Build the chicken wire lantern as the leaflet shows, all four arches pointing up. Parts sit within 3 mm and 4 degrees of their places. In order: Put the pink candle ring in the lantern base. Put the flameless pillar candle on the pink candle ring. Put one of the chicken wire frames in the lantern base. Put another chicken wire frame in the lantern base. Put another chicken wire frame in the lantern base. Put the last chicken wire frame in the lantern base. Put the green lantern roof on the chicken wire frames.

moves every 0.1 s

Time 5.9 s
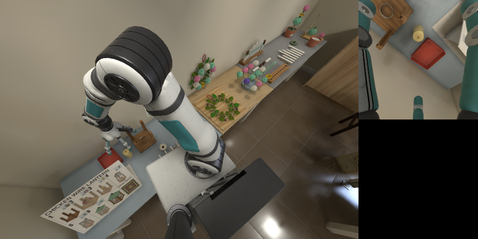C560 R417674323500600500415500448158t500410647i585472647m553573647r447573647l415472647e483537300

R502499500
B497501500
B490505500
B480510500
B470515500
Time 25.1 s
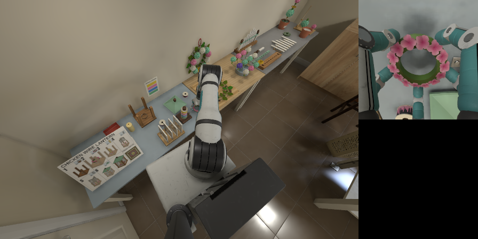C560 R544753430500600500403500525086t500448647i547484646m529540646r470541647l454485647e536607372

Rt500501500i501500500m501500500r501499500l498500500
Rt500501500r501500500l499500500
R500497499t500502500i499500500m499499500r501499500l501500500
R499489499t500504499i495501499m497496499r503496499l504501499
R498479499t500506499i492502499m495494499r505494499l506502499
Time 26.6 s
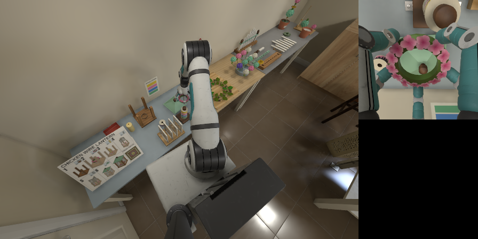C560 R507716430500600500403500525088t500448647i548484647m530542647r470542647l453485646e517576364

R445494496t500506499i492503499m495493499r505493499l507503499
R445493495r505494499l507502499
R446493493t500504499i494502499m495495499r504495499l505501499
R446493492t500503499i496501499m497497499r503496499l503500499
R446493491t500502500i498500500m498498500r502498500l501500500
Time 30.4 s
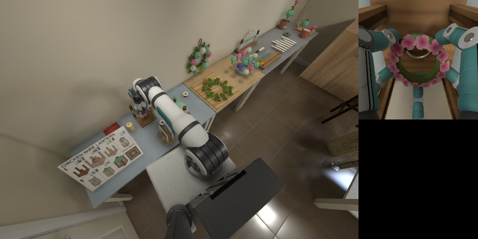C560 R422744412500600500403500525086t500448647i547484646m530541646r470541647l454485646e469612353

R501526500t500500499i501500500l498500500
R501517500t500502500i499500500m499499500r501499500l500501500
R501511500t500501500l501500500
R502509499i499500500m500499500r500499500l501500500
R501508499t500499500i499500500m500500499r500500499l500499500
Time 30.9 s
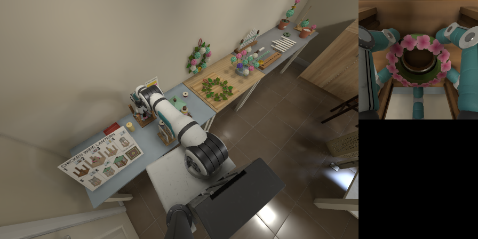C560 R422754412500600500403500525088t500448647i549484647m531542646r469542647l453485646e469623353

R501508500i501500500m500501500r500501500
R501505500
hold
hold
Rt500498500i501499500m501501500r499501500l499500500
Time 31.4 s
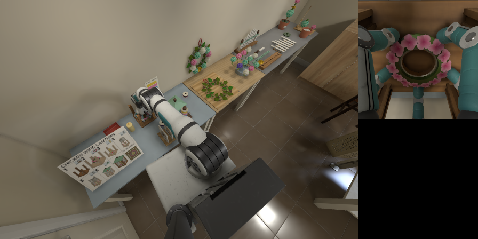C560 R422757412500600500403500525090t500447647i550484647m531543646r469543647l452484646e470626353

R501497500l498500500
Rt500496500i502499500m502502500r498502500l497499500
Rt500496500
R502499499
hold
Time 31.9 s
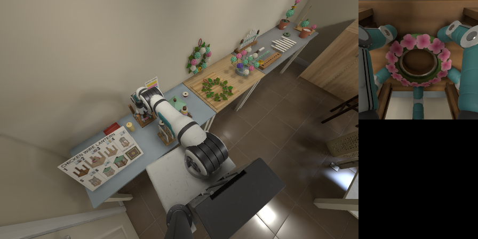C560 R422757412500600500403500525096t500442647i551483646m533544646r467545647l450483646e470625353

hold
hold
R501491500
R501481500
R501469500
R502461499
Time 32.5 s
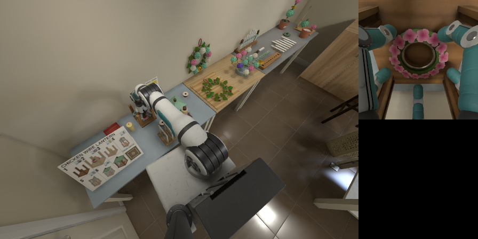C560 R422750412500600501403500525097t500442647i551483646m533545646r467545647l450483646e469618353

R502457499t500501500
R502457499
R501457500
R501456500
R501456500t500501500i501500500l499500500
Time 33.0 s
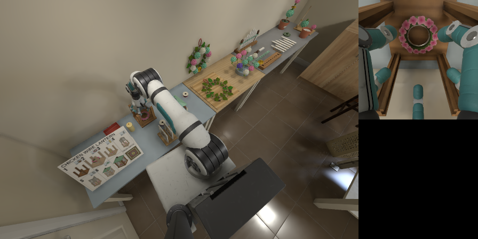C560 R422727412500600501403500525096t500443647i551483646m533545646r467545647l450483646e470596352

R500457498t500502500i499501500m499499500r501499500l501501501
R494461490t500505500i495502500m497496500r503496500l505502501
R486467480t500508500i492503500m495493500r505493500l508503500
R478479469t500510500i490503500m493491500r507491500l505502500
R473491462t500507500i495502500m497496500r503496500l505502500
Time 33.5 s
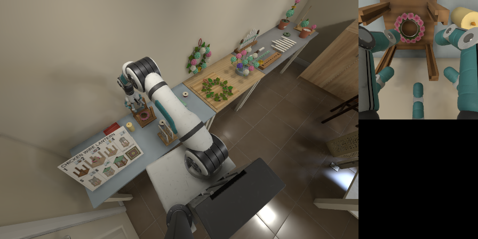C560 R415709404500600501403500525082t500450647i545485647m529539646r471539647l455486647e469582345

R470499458t500505500i496502500m497496500r503496500l504501500
R470503459i497501499m498497499r502497499l504501499
R473513463t500510498i486504497m491489497r509488497l513504497
R478525468t500502500i499500500m499499500r501499500l501500500
R485536478t500508498i491503498m494493498r506492498l509503498
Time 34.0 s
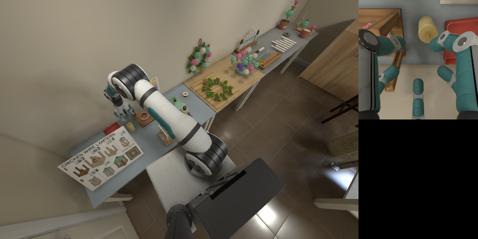C560 R400714384500600501403500525061t500460646i535488645m522531645r478530645l464488645e460584337

R492540487t500497501i506498502m503504502r497504502l495498502
R497533495r497503501
R500522498r496505501
R502510499i503499500l497499500
Rm501501500
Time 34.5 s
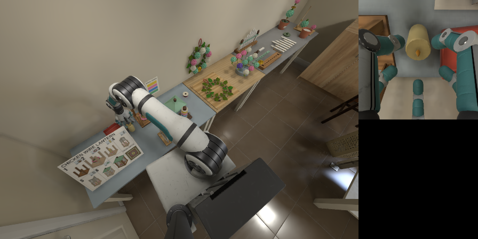C560 R398730381500600500403500525069t500457647i541487647m525534647r475534646l460487647e456595337

hold
R501499500
hold
R501500500
R502506500
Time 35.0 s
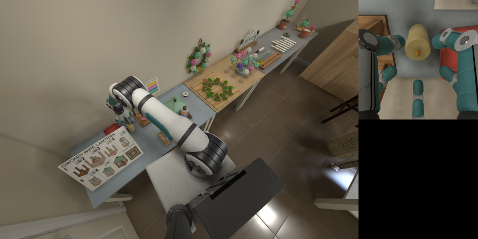C560 R398730381500600500403500525070t500457647i541487646m525535647r475535646l459487646e456595337

R502514500t500502500i499500500m499498500r501499500l501501500
R501523500t500505500i496501500m497496500r503496500l504502500
R500528500t500505500
R501526499t500504500i496502500m497496500r503496500l504501500
R501519500t500504500i496502500m497496500r503496500l504501500
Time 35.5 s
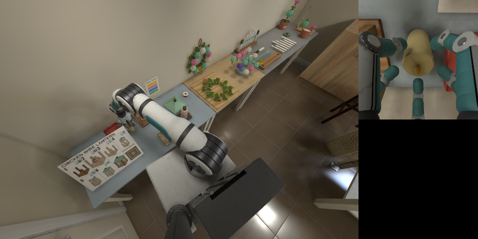C560 R398742381500600500403500525060t500462647i537488646m522531647r477531646l463488646e455606338

R501510500t500505500i496502500m497496500r503496500l504501500
R501504500i496501500l504501500
Rt500501500i499500500r501499500l501500500
Rt500505498i494502498m496494497r504495498l506502498
Rt500502500i499500500m499499500r501499500l501500500
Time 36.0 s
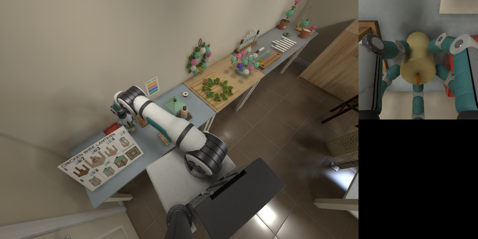C560 R397745381500600500403500525050t500467646i533489646m519526646r480527646l467489646e454609338

Rt500504500i496501500m498497500r502497500l504501500
Rt500498501m501502501r501498501l502501501
Ri497501501r502497501l503501501
Ri496501500r503497500l504501500
Ri496501500m501501500r500501500l504501500
